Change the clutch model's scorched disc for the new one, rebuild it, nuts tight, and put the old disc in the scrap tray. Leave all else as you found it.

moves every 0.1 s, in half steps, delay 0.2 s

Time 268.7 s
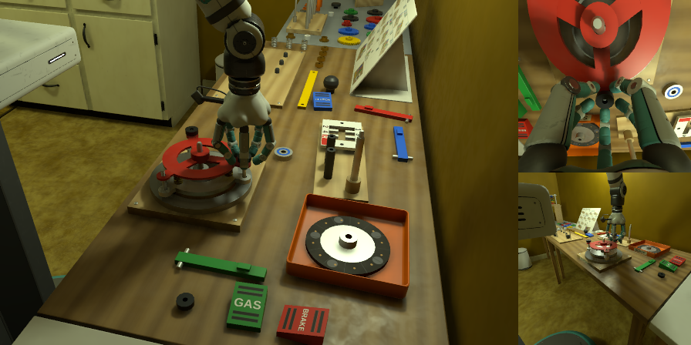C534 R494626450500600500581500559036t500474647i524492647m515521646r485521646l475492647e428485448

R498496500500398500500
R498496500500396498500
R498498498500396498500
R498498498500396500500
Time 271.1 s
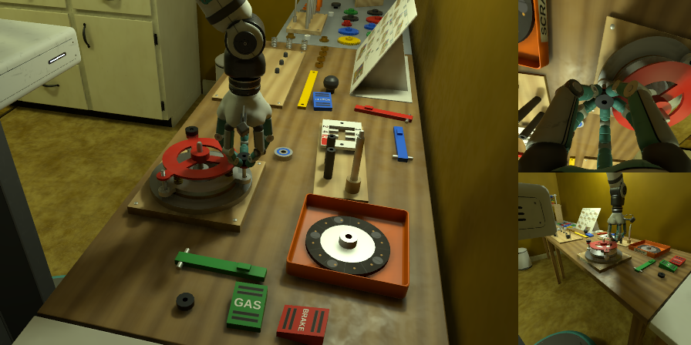C534 R494626450500600500459500591024t500480646i517493646m512516645r489517646l481494646e428485448

R498496498500604500500t500510495r506487493
R498496498502604500500
R498496498502604500500
R500496498500604500500
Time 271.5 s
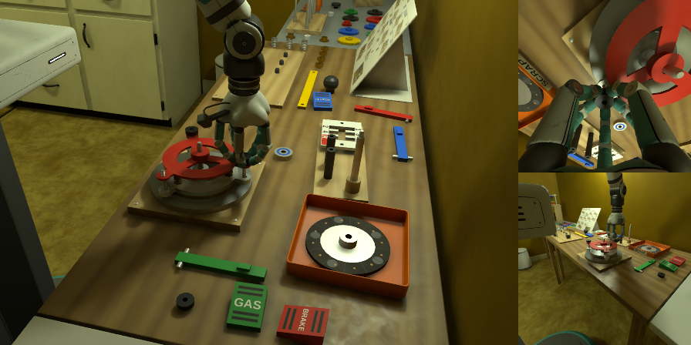C534 R494626450500600500545499589024t500480646i517493645m512516645r489517646l481494646e428485448

R500496498500604500500
R498496498500604500500
R498496498500604500500
R498496498500602500500i488507493r505486493l514502493
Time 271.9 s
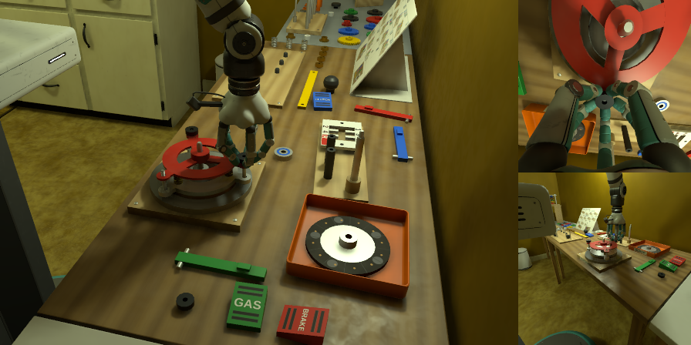C534 R494626450500600500595500530024t500480646i518493646m512516645r489517646l481494646e428485448

R498496498500602500500
R498496496500604500500
R498496496500604500500
R498496496500604500500
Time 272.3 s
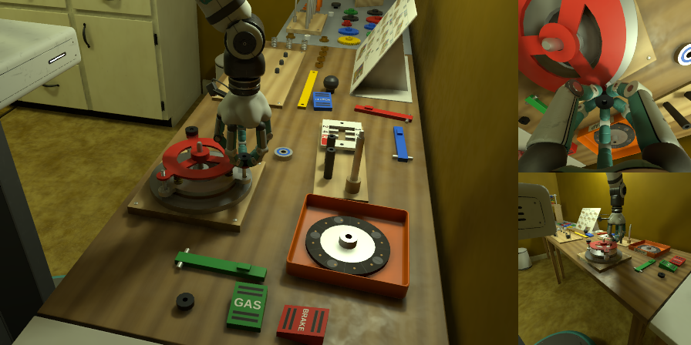C534 R494626450500600500593500462024t500480646i518494646m512516645r488517646l481494646e428485448

R498496496500604500500
R498496496500604498500
R496496496500604498500
R496496498500604500500
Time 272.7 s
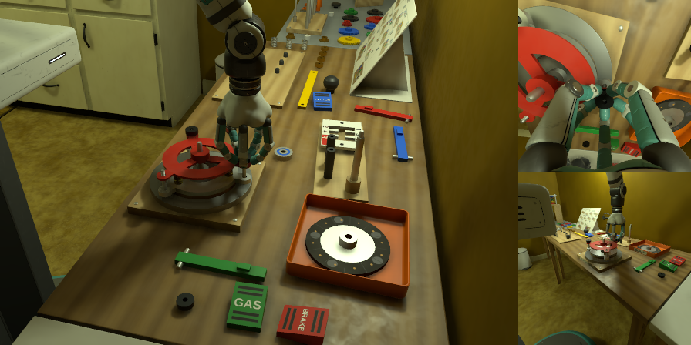C534 R494626450500600500538500408024t500480646i518494646m512516645r488516646l481493646e429485448

R496496498500604500500
R496496498500604500500
R496496498500604500500
R496496498500604500500
